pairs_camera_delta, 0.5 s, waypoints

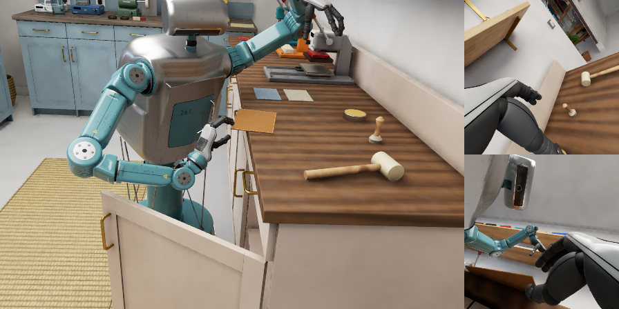R -14 -78 1252, 70 -27 66, 7 -90 -44, 34, tips 15 23 124, 21 70 125, 4 72 125. L 287 -386 1258, 13 95 27, -72 -9 68, 96, tips 15 12 123, 21 -106 124, 4 -106 125. Camera 965, 6 -90 -44

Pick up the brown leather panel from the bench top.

R: position x=+37 y=-14 z=+36 rotation rx=+0.8 ry=-0.3 rz=-0.7 grip=-2 thumb thumb_x=+0 thumb_y=+1 thumb_z=+1 index index_x=+1 index_y=-1 index_z=+0 middle middle_x=+0 middle_y=-2 middle_z=+0 | L: position x=+0 y=+0 z=+0
